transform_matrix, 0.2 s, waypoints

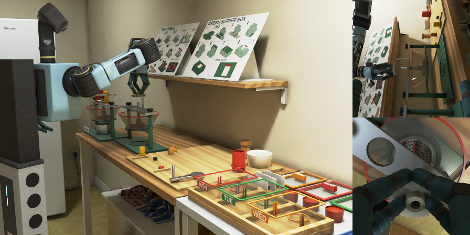R 482 -88 274, -1 0 -100, 27 -96 0, 0, tips 18 -6 130, 19 7 131, -19 23 131, -19 -14 131. L 165 237 154, 21 -98 3, 3 -3 -100, 112, tips 19 66 131, 19 -66 131, -19 -66 131, -19 66 131. Base. Camera -824 -1455 448, 75 65 -16, 65 -76 -1
right matrix: 0.963 0.270 -0.010 0.482 0.270 -0.963 -0.005 -0.088 -0.011 0.002 -1.000 0.274; gripper: 0.000; thumb: 0.018 -0.006 0.130; index: 0.019 0.007 0.131; middle: -0.019 0.023 0.131; ring: -0.019 -0.014 0.131
left matrix: -0.977 0.031 0.212 0.165 -0.213 -0.029 -0.977 0.237 -0.024 -0.999 0.034 0.154; gripper: 0.112; thumb: 0.019 0.066 0.131; index: 0.019 -0.066 0.131; middle: -0.019 -0.066 0.131; ring: -0.019 0.066 0.131
base: 0.000 0.000 0.000

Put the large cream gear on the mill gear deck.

right matrix: 0.961 0.277 -0.001 0.483 0.277 -0.961 0.001 -0.088 0.000 -0.001 -1.000 0.257; thumb: 0.018 -0.004 0.130; index: 0.019 0.004 0.129; middle: -0.019 0.018 0.130; ring: -0.019 -0.009 0.129
left matrix: -0.977 0.031 0.212 0.164 -0.212 -0.025 -0.977 0.236 -0.025 -0.999 0.032 0.155
